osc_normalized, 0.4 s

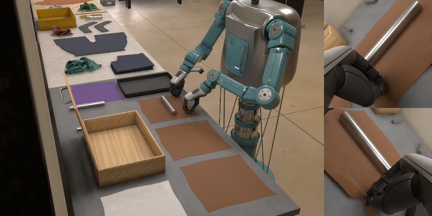R 414 -97 866, 2 1 -100, 98 22 2, 0, tips 15 37 125, 22 50 126, 5 49 126. L 416 92 863, 4 -1 -100, -98 20 -4, 0, tips 14 -48 119, 19 -55 123, 5 -54 122. Base. Camera 1080 1492 1736, -30 -82 -48, -94 34 0

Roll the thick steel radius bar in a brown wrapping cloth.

[0.000, 0.000, 0.000, 0.000, 0.000, 0.000, 1.00, 0.000, 0.000, 0.000, 0.000, 0.000, 0.000, 0.000, 0.000, 0.000, 0.019, -0.004, -0.002, 0.000, 0.000, 0.000, 1.00, -0.025, 0.136, 0.093, 0.007, -0.088, 0.061, -0.004, -0.011, 0.032, 0.000, 0.000, 0.000]
